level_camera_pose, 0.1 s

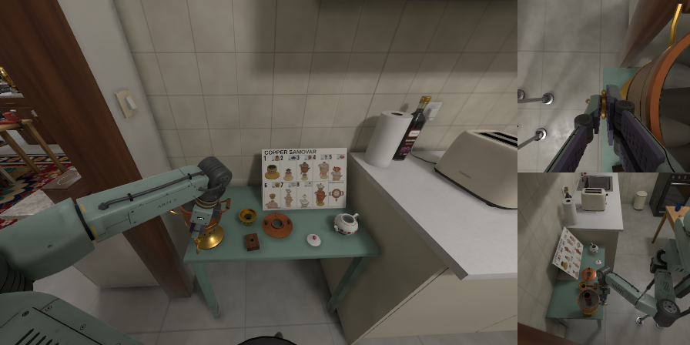R -205 480 355, -37 93 -2, -5 0 100, 6. Base. Camera 647, 0 57 82, 100 0 0
R449620339463593498495500600006 B500500500

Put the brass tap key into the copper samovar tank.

R449620339463593498495500600021
